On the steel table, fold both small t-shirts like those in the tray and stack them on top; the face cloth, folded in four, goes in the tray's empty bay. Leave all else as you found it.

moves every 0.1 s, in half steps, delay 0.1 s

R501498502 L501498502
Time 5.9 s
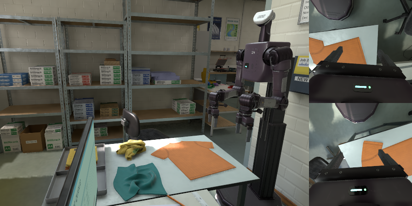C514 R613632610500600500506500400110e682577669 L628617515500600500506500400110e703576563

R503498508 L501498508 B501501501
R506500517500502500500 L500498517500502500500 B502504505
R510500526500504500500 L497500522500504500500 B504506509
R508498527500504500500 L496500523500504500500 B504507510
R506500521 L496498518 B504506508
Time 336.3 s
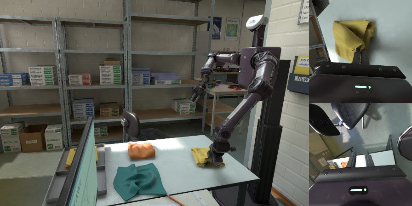C514 R584601668453588504588547493026e640507730 L588660523501577564503564423004e635544499

hold
L503496501
L503496501500500500526
L503498501
hold
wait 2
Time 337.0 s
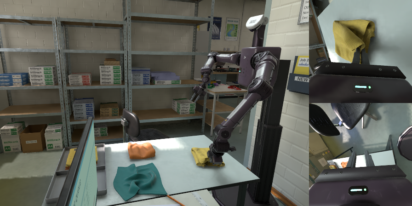C514 R584602668453588504588547493026e640507730 L588660523501577564503564423004e635544499

hold
hold
hold
hold
hold
hold
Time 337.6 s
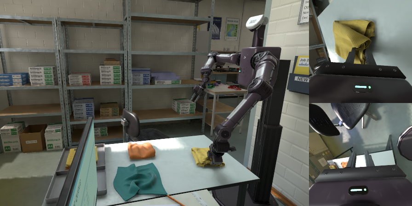C514 R584601668453588504588547493026e640507730 L588660523501577564503564423030e635544499

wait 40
L503496501
L503494501
L503492501
L502488499
L502484493
L503478484
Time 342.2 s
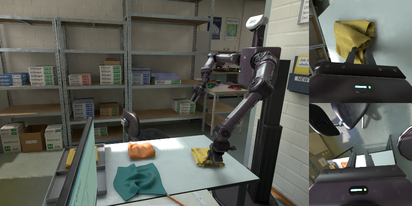C514 R584601668453588504588547493026e640507730 L588658523501577564503564423030e636542497

L503470478
L502466476498500501500
L503468486494500500500
L501468496489500500500
L501468502485500499500
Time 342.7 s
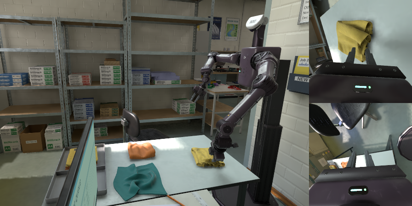C514 R584601668453588504588547493026e640507730 L588650517501579561503561421030e639535492

L499470504481500500500
L500474506479500501500
L501480515478500499500
L501484532478500499500
L498484548477500500500e495486498
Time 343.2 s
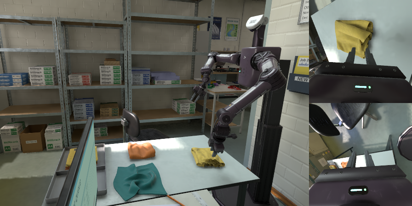C514 R584601668453588504588547493026e640507730 L588644520501589545503545411030e643528488

L499486562475500501500
L498488571477500500500
L499490575477500500500
L499492575477502500500
L499496568477502500500
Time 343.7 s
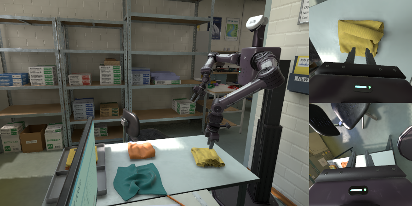C514 R584601668453588504588547493026e640507730 L587641538500597524503524403030e638529491

L499500562477500500500
L500502558478500499500
L501504555478500499500
L502506552478500499500e443524553
L501508551478500499500e443524559
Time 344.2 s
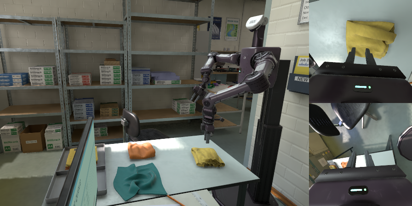C514 R584602668453588504588547493026e640507730 L587641553500600505502505400030e628536499

L501510549479500501500
L502510542481500500500
L502506529487500500500
L502504516494500500500
hold
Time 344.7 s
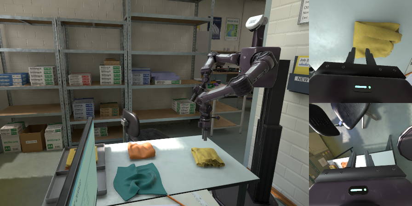C514 R584602668453588504588547493026e640507730 L587644565500599487502487401030e616542515

hold
hold
hold
L502498499500502500522
L503498497500504500500
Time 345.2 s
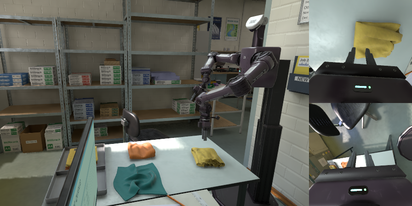C514 R584602668453588504588547493026e640507730 L587644565500599486502486401030e616542515

L504500492500508500500
L505500490500512500500
L505498485502516499500
L506498481501520497500
L507498478501526497500
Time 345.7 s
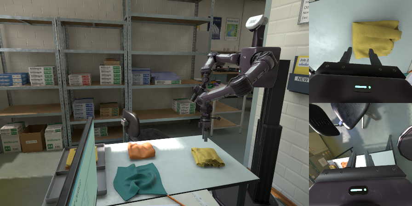C514 R584602668453588504588547493026e640507730 L587644563499599487493487401052e617541513

L508498476502530499500
L508498474504532499500
L508500469503532497500
L508500469501534497500
L507498472502534499500
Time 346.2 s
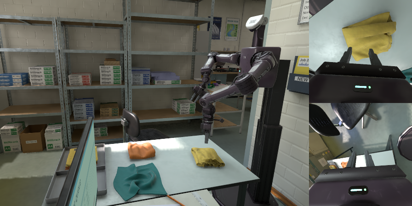C514 R584602668453588504588547493026e640507730 L589644555498599489462489408052e622537505

L507498472504534499500
L509498471503534497500
L509498471501534497500
L509500471502534499500
L509500473503534497500e510482486
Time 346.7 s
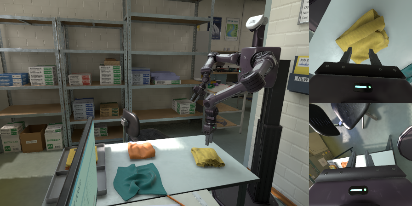C514 R584602668453588504588547493026e640507730 L590644548497600492436492423052e626534500

L509502473503534497500
L507504472502534499500
L509506471501534497500
L509508471501534497500
L508510474504534499500
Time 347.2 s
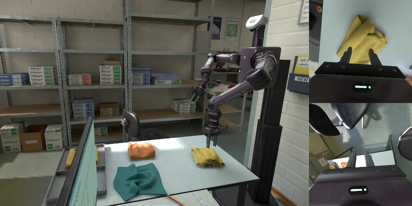C514 R584602668453588504588547493026e640507730 L592645540498600495414495448052e630530496

L509512471504534499500
L509512471501534497500
L508512474501532497500
L507514478502530499500
L508512480502526499500
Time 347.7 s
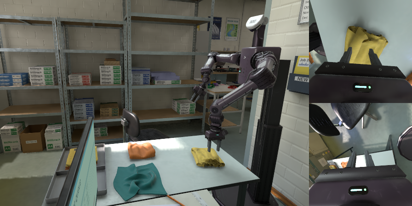C514 R584601668453588504588547493026e640507730 L594650531499600499402499481052e633528493

L507510483502522499500
L503508486502518499500
L505506490499514498500
L502502495500508500500
L501500497500504500500
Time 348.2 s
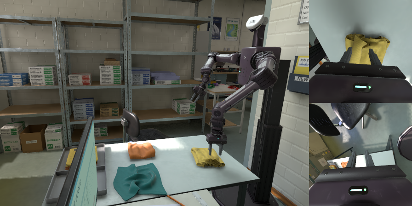C514 R584601668453588504588547493026e640507730 L595652527500600500400500499052e634529493

L504500499500502500500
hold
L502498499
hold
L503498501500500500494
L506500504
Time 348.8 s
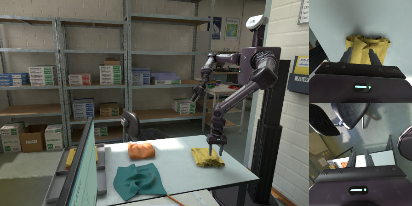C514 R584601668453588504588547493026e640507730 L595653527500600500400500501052e634528493

L511502507
L513508508
L513512508
L509518507
L504522505e483510512
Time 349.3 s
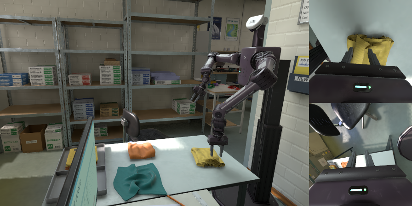C514 R584601668453588504588547493026e640507730 L597655528500600500400500501046e634529493

L501518504
L499512503
L503508501
hold
hold
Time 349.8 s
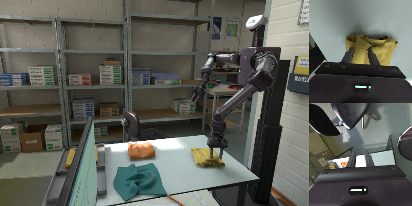C514 R584602668453588504588547493026e640507730 L597659529500600500400500501046e632532495

hold
hold
hold
L501498502
hold
hold
L503498501
hold
L503498501500500500497
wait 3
L503498501500500500497
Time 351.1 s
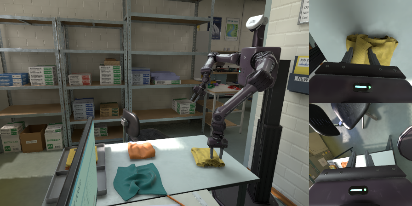C514 R584602668453588504588547493026e640507730 L597659529500600500400500501043e632532495

hold
L503498501500500500497
hold
L500498500498500501497
hold
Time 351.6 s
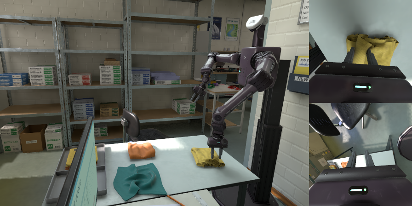C514 R584602668453588504588547493026e640507730 L597659529500600500400500501034e632532495

L503500501500500500497
hold
L503498501500500500497
hold
L501498502501500502497
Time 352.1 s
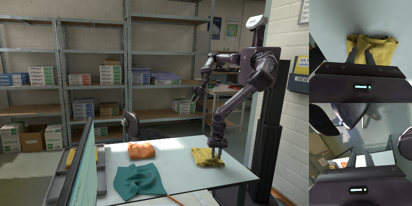C514 R584602668453588504588547493026e640507730 L597659529500600500400500501028e631532495

hold
L503498501500500500497
hold
L502498499500500500497
hold
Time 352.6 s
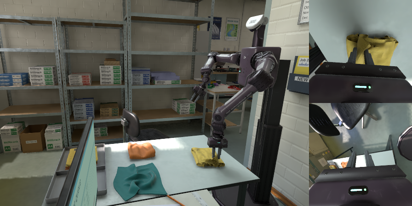C514 R584602668453588504588547493026e640507730 L597659529500600500400500501019e632532495

L503498501500500500497
hold
L501500502500500500497
hold
L503498501500500500497
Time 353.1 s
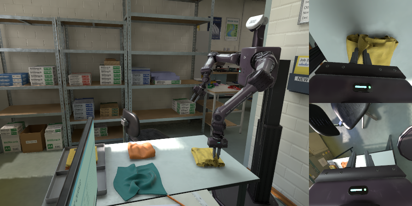C514 R584601668453588504588547493026e640507730 L597659529500600500400500501013e632532495

hold
L502498499498500501497
hold
L503498501500500500497
hold
